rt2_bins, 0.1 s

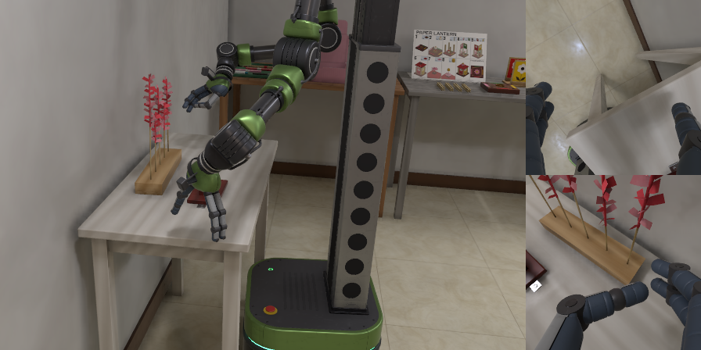R 431 -56 896, 60 40 -69, 62 -78 9, 10, tips 0 22 122, 12 49 147, -12 49 147. L 350 559 795, 14 2 -99, 77 -62 10, 126, tips 0 75 145, 12 -74 147, -12 -74 147. Camera 199 1739 1381, 0 -93 -36, -100 -2 4

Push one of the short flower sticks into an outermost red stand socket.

0 127 141 136 137 117 128 236 128 128 128 128 128 128 128 128 128 124 139 128 127 129 134 0 128 128 128 128 128 128 128 128 128
